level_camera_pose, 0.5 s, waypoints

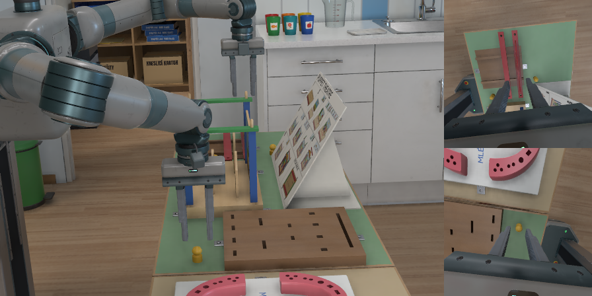R -77 618 1311, 0 100 0, -100 0 -1, 41. L 48 491 2056, 0 100 0, 100 0 6, 45. Base. Camera 660, -1 31 95, 100 4 0
R481655578500600500400500499041 L512623764500600500600500506045 B500500500

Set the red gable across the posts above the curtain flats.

L512655768500600501600500502045
